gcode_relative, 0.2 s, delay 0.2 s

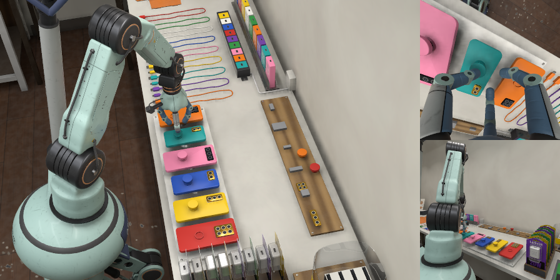R 261 295 80, 0 -1 -100, 6 100 -1, 41, tips 0 -28 145, 25 14 146, -25 15 147. Base. Camera 205 -1138 1458, 8 69 -72, 98 -17 -6

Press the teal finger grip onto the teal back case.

G91 G1 X-0.2 Y-0.1 Z-3.8 A0.0 B0.0 C0.0 S41.6
M100 (thumb) 0.0 -0.9 1.4
